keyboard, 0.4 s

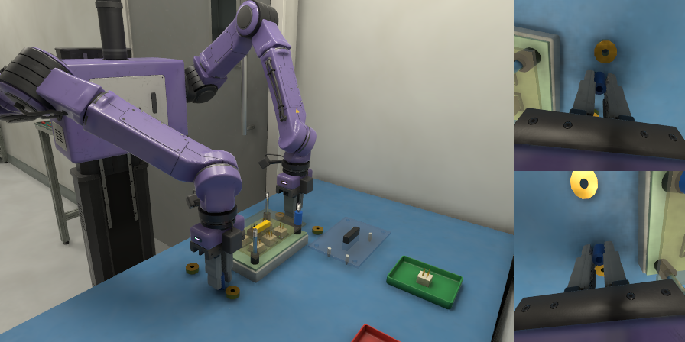R -66 430 565, 0 100 0, 64 0 77, 17. L 100 431 829, 0 100 0, 64 0 77, 17. Base. Camera 457, 0 35 94, 100 -1 0

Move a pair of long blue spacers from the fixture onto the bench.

R> f2 z16 L> f2 z16
